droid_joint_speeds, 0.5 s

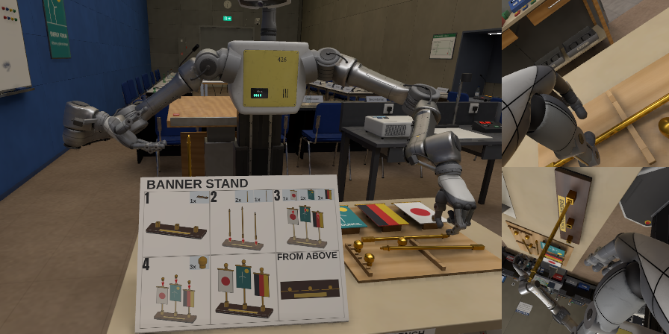R joints -10 53 20 88 -53 100 -77, 407 -427 293, 23 91 33, -10 36 -93, 104, tips 9 -10 133, 25 112 135, 7 113 135, -11 113 131. L joints 49 58 -67 85 47 -41 54, 744 355 75, 0 -9 -100, -100 1 0, 10, tips 17 -32 122, 18 -70 123, 7 -47 80, -11 -44 71. Torso joints 789. Base. Camera 1481 -293 509, -94 15 -31, 15 99 2

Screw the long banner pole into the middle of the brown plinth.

[0.00, 0.00, 0.00, 0.00, 0.00, 0.00, 0.00, 0.00, 0.000, 0.000, 0.000, 0.000, 0.000, 0.000, 0.000, 0.000, 0.000, 0.000, 0.000, 0.000, -0.03, -0.06, 0.00, -0.07, -0.06, 0.01, 0.02, 0.90, 0.000, 0.000, 0.000, 0.000, 0.000, 0.000, 0.000, 0.000, 0.000, 0.000, 0.000, 0.000, 0.000, 0.000, 0.000, 0.000]
